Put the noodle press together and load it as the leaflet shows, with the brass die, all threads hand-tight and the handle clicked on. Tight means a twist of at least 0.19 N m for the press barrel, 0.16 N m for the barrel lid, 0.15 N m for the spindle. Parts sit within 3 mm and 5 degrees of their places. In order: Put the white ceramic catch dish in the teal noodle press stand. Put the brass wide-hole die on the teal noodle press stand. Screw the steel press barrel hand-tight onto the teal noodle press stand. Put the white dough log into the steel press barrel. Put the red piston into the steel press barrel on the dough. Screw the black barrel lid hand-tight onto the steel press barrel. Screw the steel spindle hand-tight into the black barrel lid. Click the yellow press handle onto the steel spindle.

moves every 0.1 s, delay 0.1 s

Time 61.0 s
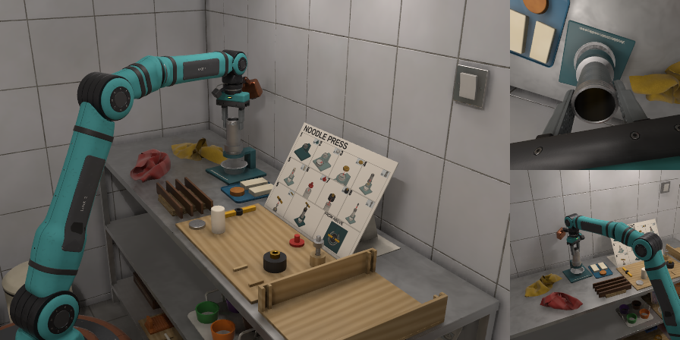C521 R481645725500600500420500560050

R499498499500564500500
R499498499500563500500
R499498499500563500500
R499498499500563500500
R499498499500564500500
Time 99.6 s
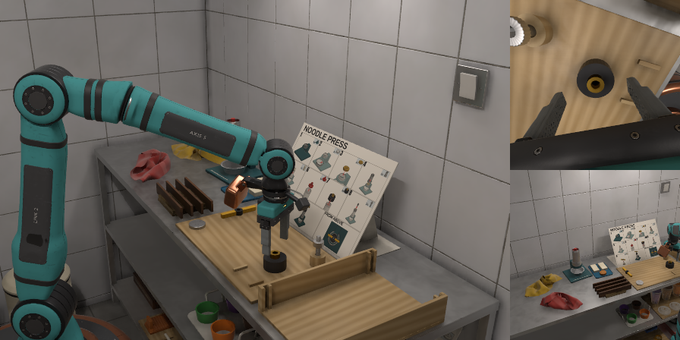C521 R515672559500600500450500413084

R499513500
R499524500
R499529501
R499526501
R499519501
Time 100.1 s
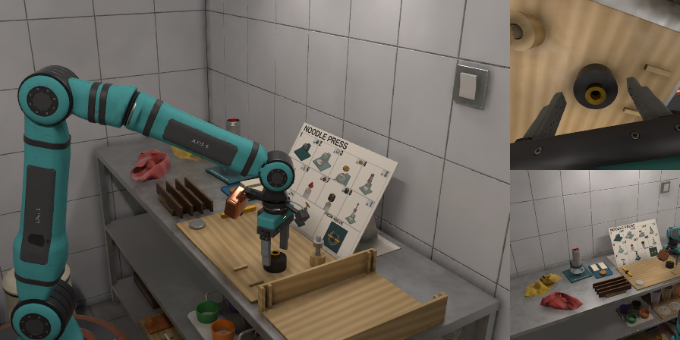C521 R515682559500600500450500413084

R498509500
R499503500
hold
R499499500500500500460
R499498500500500500460
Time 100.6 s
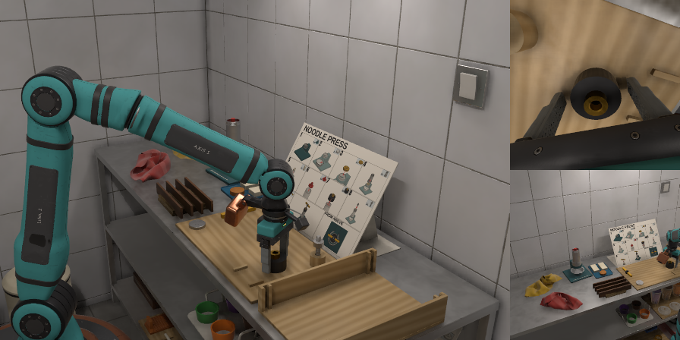C521 R515685559500600500450500413082

R499498500500500500460
R499498501500500500490
R499499501500500500490
R499499501500500500490
hold
R499498500
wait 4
R499490501
R499482501
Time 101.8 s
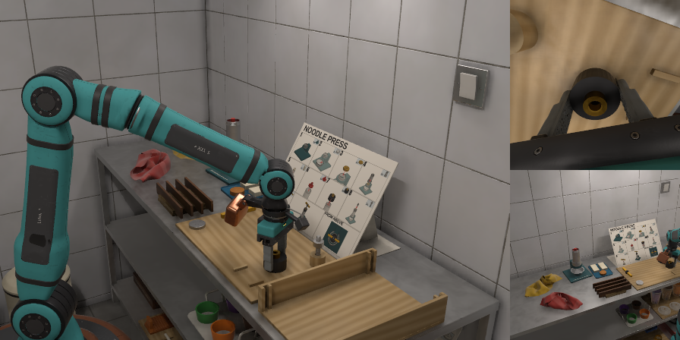C521 R515684559500600500450500413059

R499475500
R499476500
R499483500
hold
hold
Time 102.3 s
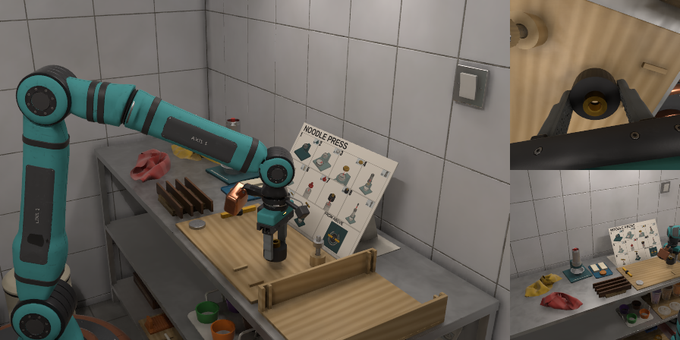C521 R515676559500600500450500413059

hold
R497497510500499499500
R495494522500497499500
R491489540500493500500
R489484554500490500500
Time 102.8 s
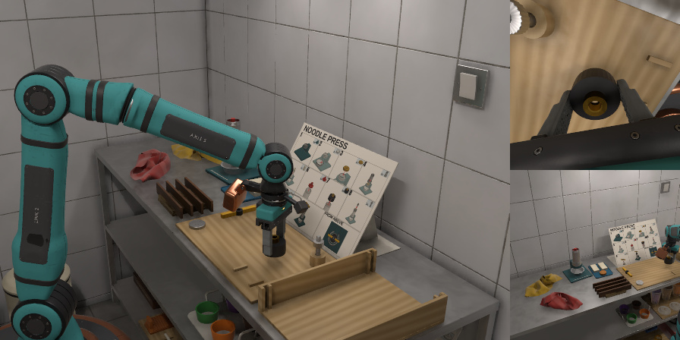C521 R513674566500600500453500412059

R487480565500488500500
R485477570501487500500
R484476572501485500500
R485475573501484500500
R485475572501484500500
